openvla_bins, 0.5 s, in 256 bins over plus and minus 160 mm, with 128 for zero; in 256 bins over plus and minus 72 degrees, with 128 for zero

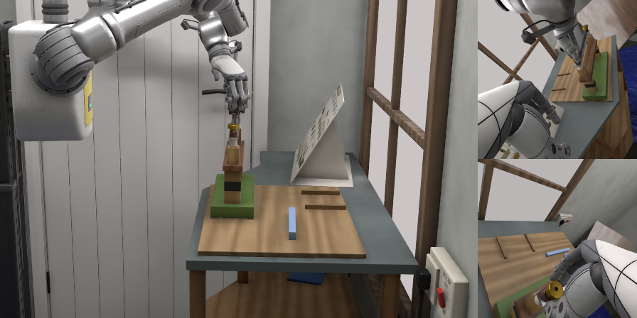R -10 -150 2027, -2 97 24, 52 22 -83, 32, tips 15 27 134, 25 75 135, 7 75 135, -11 76 131. L -56 -262 2274, -1 97 24, -63 -20 76, 20, tips 14 -26 134, 16 -76 135, 7 -47 80, -11 -43 71. Camera 609, 1 -97 -25

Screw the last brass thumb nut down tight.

128 128 127 130 40 106 79 128 128 128 128 129 128 128 128 128 128 128 128 128 128 128 128 128 128 50 128 128 128 128 128 128 128 128 128 128 128 128
